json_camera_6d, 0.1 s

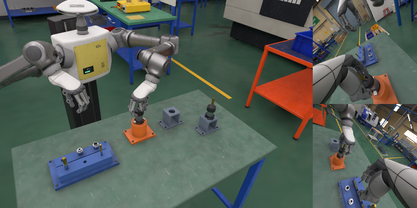R -307 5 866, -4 81 58, 94 23 -25, 30, tips 15 28 134, 25 74 135, 7 74 135, -11 74 131. L -77 29 1022, -3 81 59, 68 -42 60, 43, tips 14 -21 134, 26 -79 135, 7 -80 135, -11 -45 63. Base. Camera 774, 4 -81 -58
{"right": {"position": [-0.307, 0.005, 0.866], "rotation": [0.341, -0.537, 0.771, 0.939, 0.233, -0.253], "gripper": 0.030, "thumb": [0.015, 0.028, 0.134], "index": [0.025, 0.074, 0.135], "middle": [0.007, 0.074, 0.135], "ring": [-0.011, 0.074, 0.131]}, "left": {"position": [-0.077, 0.029, 1.022], "rotation": [-0.730, -0.420, 0.539, 0.683, -0.417, 0.600], "gripper": 0.043, "thumb": [0.014, -0.021, 0.134], "index": [0.026, -0.079, 0.135], "middle": [0.007, -0.080, 0.135], "ring": [-0.011, -0.045, 0.063]}, "base": [0.000, 0.000, 0.000]}

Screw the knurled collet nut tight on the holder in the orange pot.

{"right": {"position": [-0.308, 0.006, 0.865], "rotation": [0.341, -0.538, 0.771, 0.939, 0.233, -0.253], "gripper": 0.030, "thumb": [0.014, 0.027, 0.133], "index": [0.025, 0.074, 0.135], "middle": [0.007, 0.074, 0.135], "ring": [-0.011, 0.075, 0.131]}, "left": {"position": [-0.079, 0.030, 1.021], "rotation": [-0.953, -0.208, 0.222, 0.301, -0.550, 0.779], "gripper": 0.051, "thumb": [0.013, -0.018, 0.134], "index": [0.025, -0.085, 0.135], "middle": [0.006, -0.085, 0.135], "ring": [-0.011, -0.044, 0.069]}, "base": [0.000, 0.000, 0.000]}
